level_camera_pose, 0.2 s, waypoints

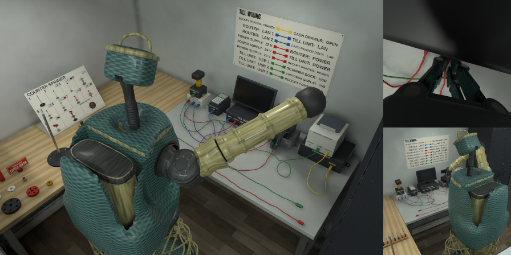R 444 1274 1321, 4 100 2, 77 -2 -64, 11. Base. Camera 1314, -2 65 76, 100 3 0
R611818580504600502577498436011 B500500500

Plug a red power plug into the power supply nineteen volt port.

R613818582503600503576500436000
